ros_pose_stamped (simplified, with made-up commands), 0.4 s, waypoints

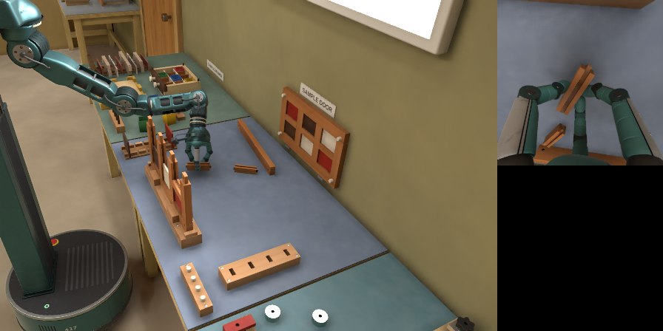R 593 -180 46, -2 -5 -100, 29 96 -6, 17, tips 0 -27 152, 10 6 149, -10 6 149. Base. Camera 356 -1456 939, 27 78 -57, 95 -30 4
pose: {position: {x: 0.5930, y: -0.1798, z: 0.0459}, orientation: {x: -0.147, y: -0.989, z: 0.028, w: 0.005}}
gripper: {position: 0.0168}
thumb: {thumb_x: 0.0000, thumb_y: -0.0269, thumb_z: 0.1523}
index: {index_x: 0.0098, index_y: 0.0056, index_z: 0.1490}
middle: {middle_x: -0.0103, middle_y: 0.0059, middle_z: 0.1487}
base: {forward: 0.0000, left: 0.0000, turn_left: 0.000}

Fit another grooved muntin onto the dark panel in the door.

pose: {position: {x: 0.5933, y: -0.1790, z: 0.0822}, orientation: {x: -0.148, y: -0.989, z: 0.028, w: 0.005}}
gripper: {position: 0.0018}
thumb: {thumb_x: 0.0000, thumb_y: 0.0041, thumb_z: 0.1354}
index: {index_x: -0.0042, index_y: -0.0124, index_z: 0.1350}
middle: {middle_x: 0.0017, middle_y: -0.0101, middle_z: 0.1376}
base: {forward: -0.0001, left: 0.0000, turn_left: 0.000}
